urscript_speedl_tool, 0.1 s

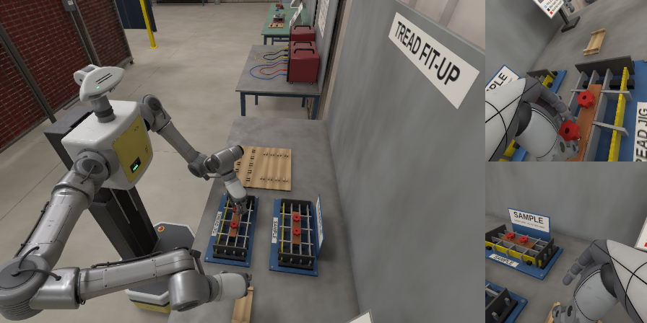R -42 807 365, 3 87 50, 100 0 -6, 21, tips 14 25 134, 17 77 136, 7 47 80, -11 43 71. L -52 886 697, 0 100 0, -60 0 80, 24, tips 15 -29 134, 26 -69 136, 7 -70 135, -11 -46 60. Base. Camera 959, -2 66 75, 100 3 0

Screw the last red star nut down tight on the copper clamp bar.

speedl(in_tool([0.000, 0.000, 0.000, 0.00, 0.00, 0.00]), a=5) # right
rq_move(202) # right
set_thumb([0.000, 0.000, 0.000]) # right
set_index([0.000, 0.000, 0.000]) # right
set_middle([0.000, 0.000, 0.000]) # right
set_ring([0.000, 0.000, 0.000]) # right
speedl(in_tool([0.002, -0.002, 0.018, 0.00, 0.00, 0.00]), a=5) # left
rq_move(232) # left
set_thumb([0.000, 0.000, 0.000]) # left
set_index([0.000, 0.000, 0.000]) # left
set_middle([0.000, 0.000, 0.000]) # left
set_ring([0.000, 0.000, 0.000]) # left
set_base([0.000, 0.000, 0.00])
